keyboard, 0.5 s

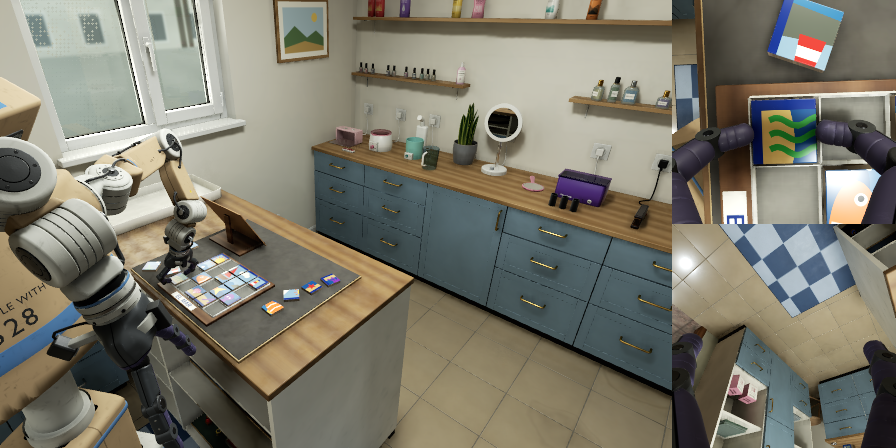R -198 426 352, 28 96 6, -20 0 98, 126, tips 0 -74 146, 0 74 147. L -539 804 1117, -30 91 27, 67 0 74, 44, tips 0 31 130, 0 -30 131. Base. Camera 1675, 0 47 88, 100 0 0

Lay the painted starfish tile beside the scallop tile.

L> d1 r5 z8 thumb 0 1 3 index 0 -3 3
